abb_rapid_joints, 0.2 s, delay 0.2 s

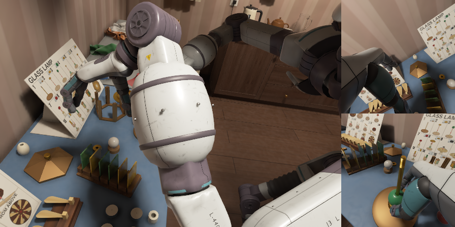R joints 107 67 -102 115 66 -28 50, 661 -194 817, -11 41 -90, 96 28 2, 28, tips 21 24 153, 22 90 155, 9 56 79. L joints 95 31 -40 109 44 -108 46, 769 127 1112, 0 0 -100, -100 0 0, 119, tips 22 14 152, 30 -130 154, 6 -130 154. Torso joints 407. Base. Camera 618 588 1481, -4 -79 -61, -99 -6 14
T_ROB_R: MoveAbsJ [107.4,67.0,-101.6,115.3,66.3,-27.6,49.8], vmax, fine, tool0;
T_ROB_R: g_MoveTo 28.5;
T_ROB_R: Set_thumb [21.2,24.1,153.0];
T_ROB_R: Set_index [22.4,90.0,154.8];
T_ROB_R: Set_middle [8.6,56.0,78.9];
T_ROB_L: MoveAbsJ [94.7,31.4,-39.9,109.1,43.6,-108.1,46.4], vmax, fine, tool0;
T_ROB_L: g_MoveTo 119.0;
T_ROB_L: Set_thumb [21.6,13.6,151.9];
T_ROB_L: Set_index [29.9,-129.6,153.6];
T_ROB_L: Set_middle [5.8,-130.2,154.5];
Set_torso [407.3];
Set_base [0.0,0.0,0.0];

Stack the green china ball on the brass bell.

T_ROB_R: g_MoveTo 31.8;
T_ROB_R: Set_thumb [21.1,21.9,153.2];
T_ROB_R: Set_index [22.2,92.7,154.9];
T_ROB_R: Set_middle [8.6,56.1,78.9];
Set_base [0.0,-0.1,0.0];
